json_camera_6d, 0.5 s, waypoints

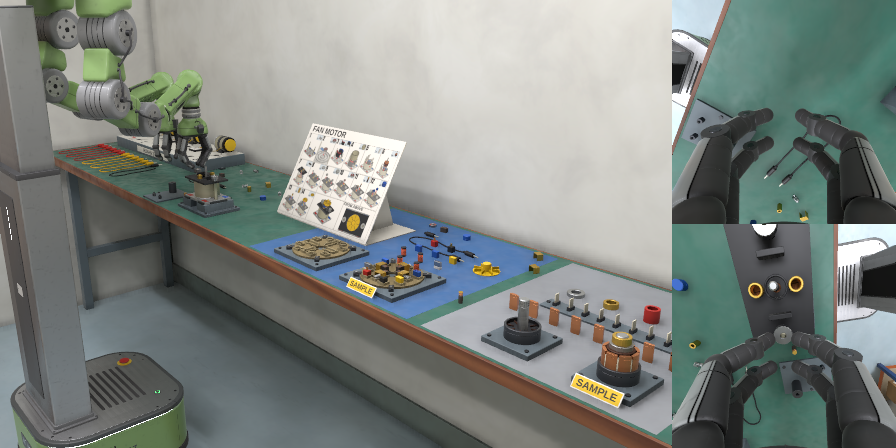R -458 -198 2302, 2 95 30, -85 17 -49, 17, tips 18 -17 147, 18 16 147, -18 16 147, -18 -16 147. L -603 -244 2549, 1 95 30, 32 -29 90, 23, tips 19 19 146, 18 -20 146, -18 -19 146, -18 19 146. Base. Camera 641, -2 -95 -30
{"right": {"position": [-0.458, -0.198, 2.302], "rotation": [0.522, 0.246, -0.816, -0.853, 0.171, -0.494], "gripper": 0.017, "thumb": [0.018, -0.017, 0.147], "index": [0.018, 0.016, 0.147], "middle": [-0.018, 0.016, 0.147], "ring": [-0.018, -0.016, 0.147]}, "left": {"position": [-0.603, -0.244, 2.549], "rotation": [-0.946, -0.087, 0.312, 0.324, -0.291, 0.900], "gripper": 0.023, "thumb": [0.019, 0.019, 0.146], "index": [0.018, -0.020, 0.146], "middle": [-0.018, -0.019, 0.146], "ring": [-0.018, 0.019, 0.146]}, "base": [0.000, 0.000, 0.000]}

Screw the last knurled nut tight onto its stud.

{"right": {"position": [-0.466, -0.193, 2.285], "rotation": [0.986, -0.071, 0.148, 0.162, 0.294, -0.942], "gripper": 0.000, "thumb": [0.018, -0.009, 0.144], "index": [0.018, 0.005, 0.142], "middle": [-0.018, 0.006, 0.143], "ring": [-0.018, -0.006, 0.143]}, "left": {"position": [-0.603, -0.244, 2.549], "rotation": [-0.943, -0.092, 0.321, 0.334, -0.289, 0.897], "gripper": 0.023, "thumb": [0.019, 0.019, 0.146], "index": [0.018, -0.020, 0.146], "middle": [-0.018, -0.018, 0.146], "ring": [-0.018, 0.019, 0.146]}, "base": [0.000, 0.000, 0.000]}
